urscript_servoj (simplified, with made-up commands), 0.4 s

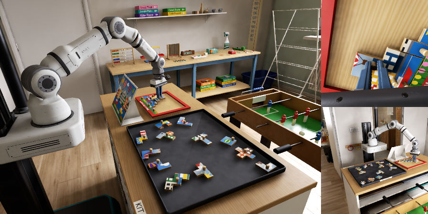R joints -28 61 72 1 47 92, 648 308 38, -1 0 -100, -90 -43 1, 10. Torso joints 552. Base. Camera 235 -860 536, 30 85 -42, 93 -36 -5
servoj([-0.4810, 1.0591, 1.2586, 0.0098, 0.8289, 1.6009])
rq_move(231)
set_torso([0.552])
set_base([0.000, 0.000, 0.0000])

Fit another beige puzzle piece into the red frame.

servoj([-0.4821, 1.0675, 1.2560, 0.0098, 0.8224, 1.6018])
rq_move(254)
